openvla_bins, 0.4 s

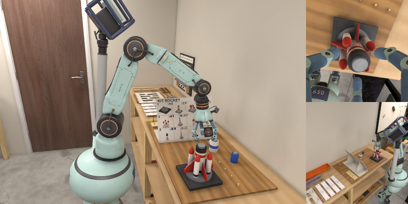R 255 171 1009, 12 96 26, -3 26 -96, 66, tips 0 -41 146, 35 20 147, -35 21 147. Base. Camera 1595, 2 -94 -34

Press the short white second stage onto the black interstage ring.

169 118 197 134 122 137 118 128 128 128 128 128 128 128 128 128 128 128 128
